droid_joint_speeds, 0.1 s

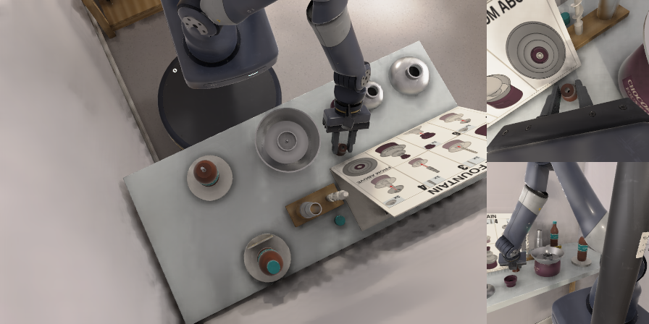R joints -48 45 104 99 -35 130, 466 256 885, 66 -13 -74, -19 -98 0, 31. Torso joints 520. Camera 567 -68 1871, -15 5 -99, 30 95 0

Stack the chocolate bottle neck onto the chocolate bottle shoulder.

[0.00, 0.00, 0.00, 0.00, 0.00, 0.00, 1.00, 0.000]
